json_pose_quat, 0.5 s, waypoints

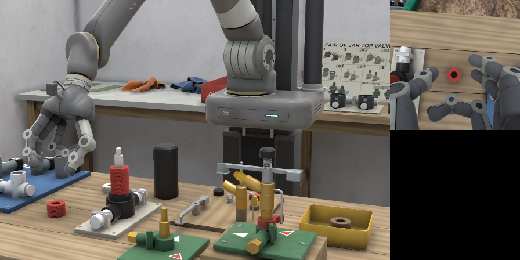R 607 -284 117, 55 -1 -84, -3 -100 -1, 60, tips 0 -43 176, 30 32 178, 0 41 179, -30 -25 119. Camera 1680 459 456, -91 -35 -21, -36 93 -1
{"arm": {"position": [0.607, -0.284, 0.117], "rotation": [0.002, 0.958, -0.017, 0.285], "gripper": 0.060, "thumb": [0.000, -0.043, 0.176], "index": [0.030, 0.032, 0.178], "middle": [0.000, 0.041, 0.179], "ring": [-0.030, -0.025, 0.119]}}

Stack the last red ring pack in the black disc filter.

{"arm": {"position": [0.607, -0.283, 0.030], "rotation": [0.005, 0.958, -0.016, 0.287], "index": [0.030, 0.033, 0.179], "middle": [0.000, 0.041, 0.178]}}
